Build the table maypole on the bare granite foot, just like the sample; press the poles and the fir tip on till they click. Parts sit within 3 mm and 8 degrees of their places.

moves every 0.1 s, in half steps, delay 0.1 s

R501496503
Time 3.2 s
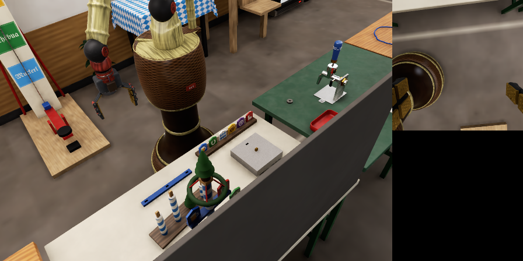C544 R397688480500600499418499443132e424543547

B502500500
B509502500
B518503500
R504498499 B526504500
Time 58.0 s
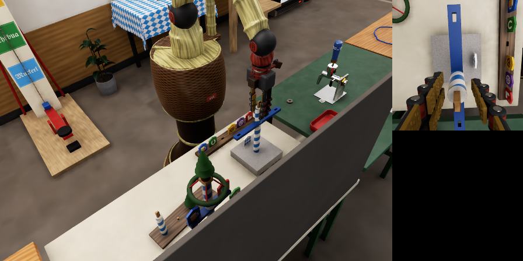C544 R539685460500600500438500578042e499544525

hold
hold
R497488501
R497476501
R497464501
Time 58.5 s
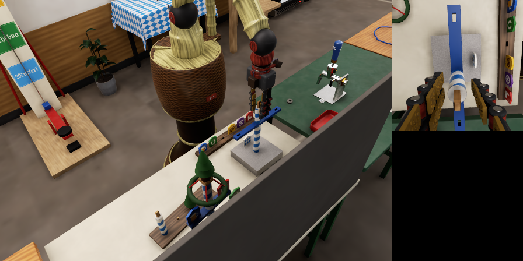C544 R539682460500600500438500578042e498543526

R499460504500500500486
R508464509
R517472518
R523486537
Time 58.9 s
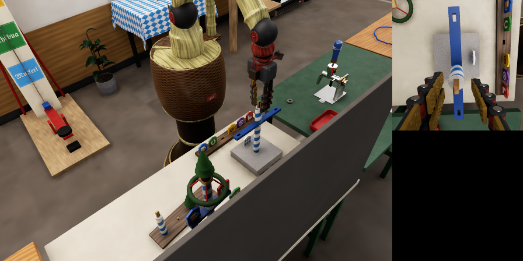C544 R541676462500600499438500578042e497540530

R524498554
R510516566
R491532571
R468548570501498498500
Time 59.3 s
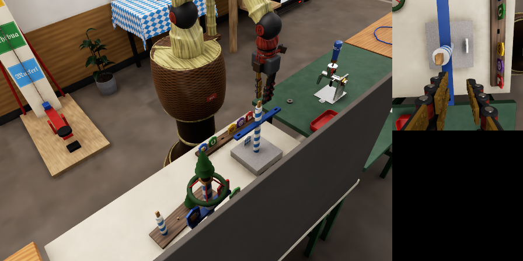C544 R543680475500600499438500578028e498539536

R454558563
R444564555
R440566547502498501500
R437566542
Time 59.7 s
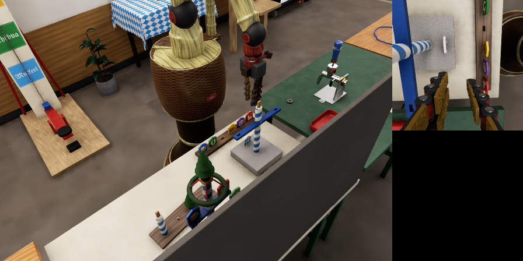C544 R533694487500600500437500577028e496540537

R436566540
R439562532
R443558525
R455550521
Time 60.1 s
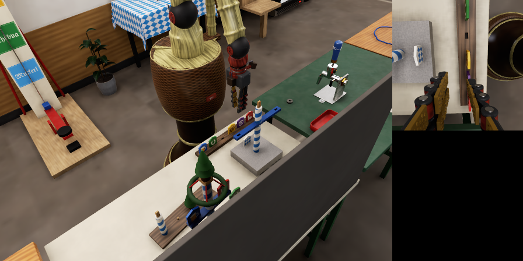C544 R520709495500600500436500577028e496545532

R468540515
R480528508
R488518504
hold
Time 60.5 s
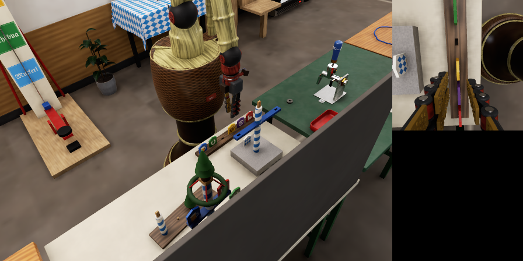C544 R515716496500600500436500577028e497549528

hold
hold
hold
R497506501
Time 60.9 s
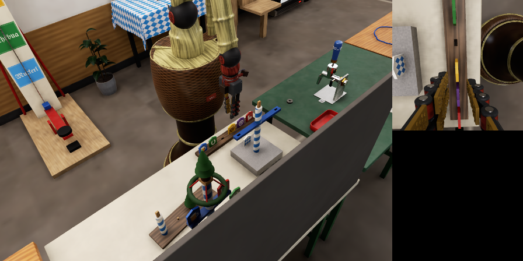C544 R515716497500600500436500577028e497549528

R500518500
R500534500
R498548499
R497556503
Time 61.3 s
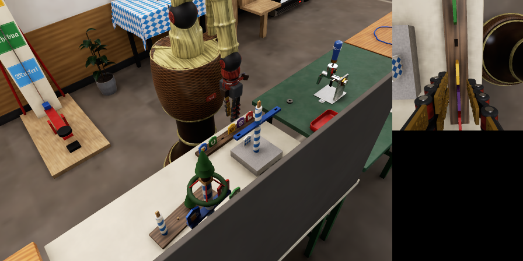C544 R515724497499600500436499577028e500555522

R497556501
R497546501
R497534501
R497526501
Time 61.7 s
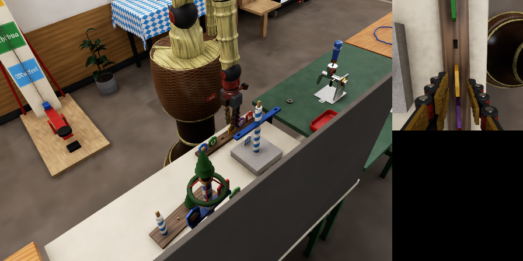C544 R515736496499600500436499577028e504564516

R497524503
R497520501
R498514499
R498506499
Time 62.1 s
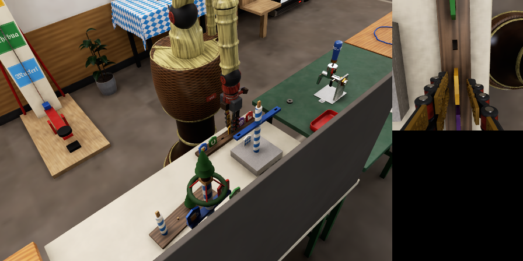C544 R515740496500600500436500577028e506568513

hold
hold
R499496502500500500472
hold
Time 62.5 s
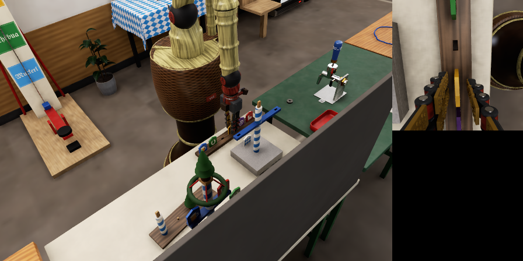C544 R515740497500600500436500577028e506569513

Re508498482
R497498501
hold
hold
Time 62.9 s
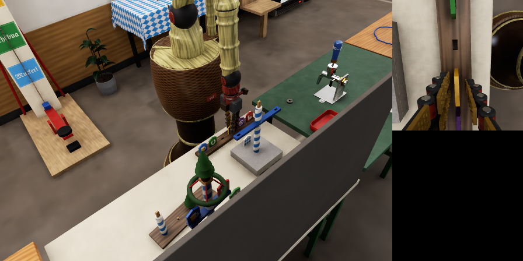C544 R515740497500600500436500577016e507568512

hold
hold
hold
hold
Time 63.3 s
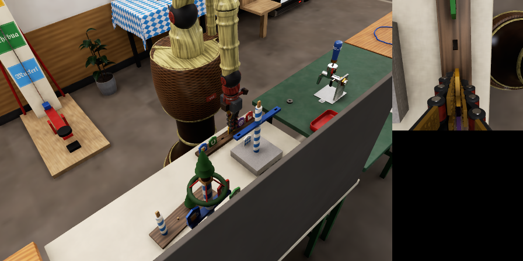C544 R515740497500600500436500577005e507568512

hold
hold
hold
hold
R497490501
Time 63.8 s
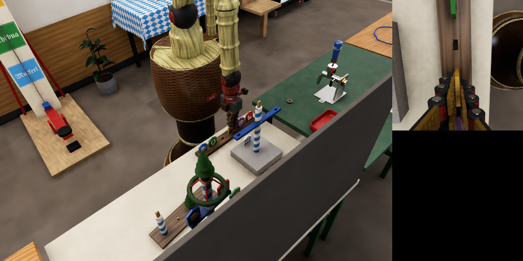C544 R515740497500600500436500577005e507568512

R497480501
R498468499
R500458500
R506440494
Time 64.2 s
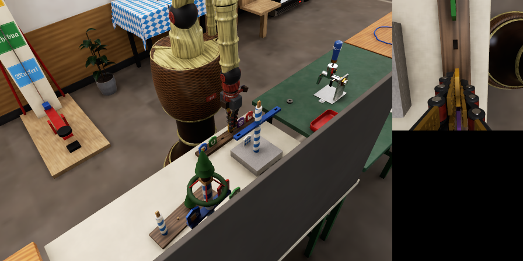C544 R516734497500600500436500577005e504563515

R513424487
R521414482
R528410480
R538410475
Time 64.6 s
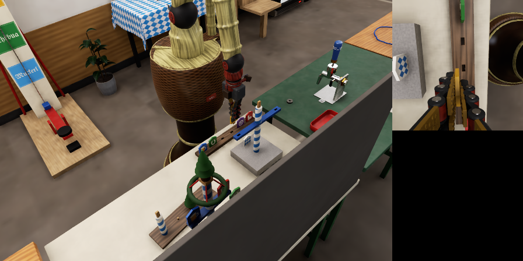C544 R520717493500600499436500577005e500550526

R546414471
R551418468
R558424466500502500500
R563430464
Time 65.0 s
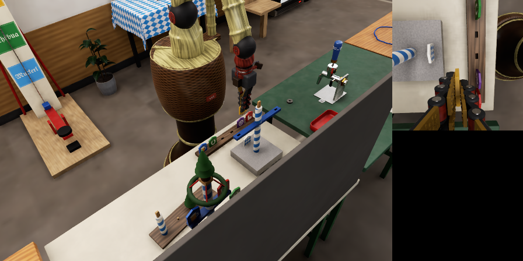C544 R531699487499600499437500578005e498543533

R565434463
R564444465
R561456468
R554468472
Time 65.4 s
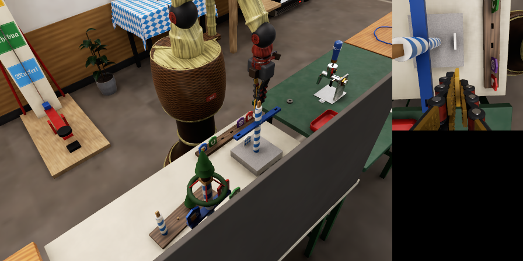C544 R545687479499600500437500578005e501541534

R541476478
R528484486
R515490492
R506494496498502499500
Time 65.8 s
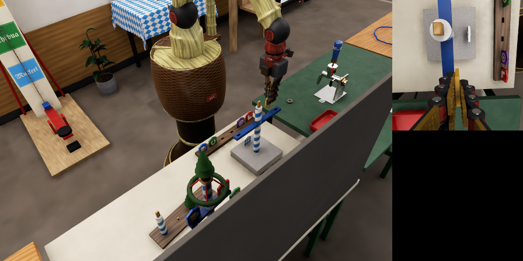C544 R553684475499600500437500578005e504542533

hold
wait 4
R496496501
hold
hold
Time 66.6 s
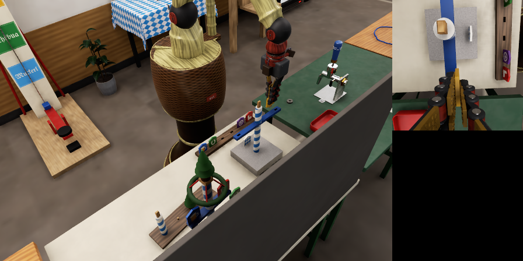C544 R553684475499600499438500578005e504542533

hold
R506498502
R514498503
R523502506501500498500
R529506508
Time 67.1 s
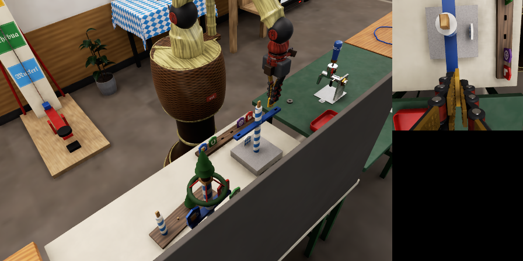C544 R556684475500600499438500578005e506543532

R522510505
R508510503
R499510502
R496510501
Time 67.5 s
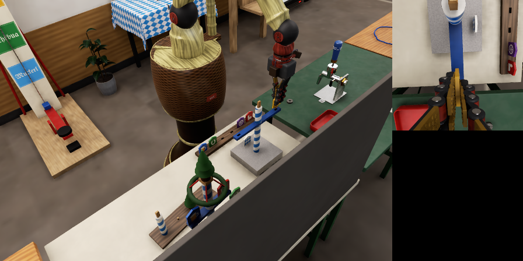C544 R560687476500600499438500578005e509545531

R496510501
R497510501
R499508502
R497506501
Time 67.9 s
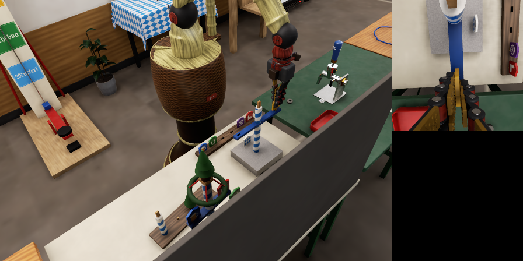C544 R560690476500600500438500578005e510546530

hold
R496498501
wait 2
R497498501500498500518
hold
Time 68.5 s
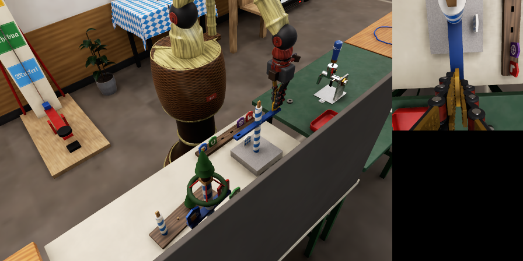C544 R559691476500600499438500578005e510546530

hold
hold
hold
hold
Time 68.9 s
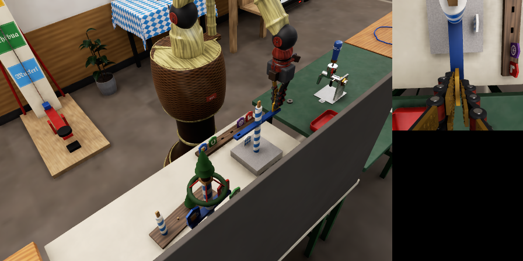C544 R559691476500600499437500578014e510546530

hold
hold
hold
hold
R497486501
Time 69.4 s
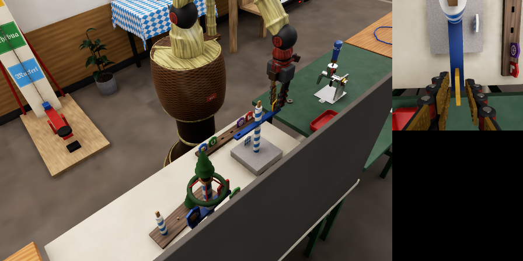C544 R559691476500600499437500578024e510546530

R497474501
R496458501
R491448501500500500504
R473450506
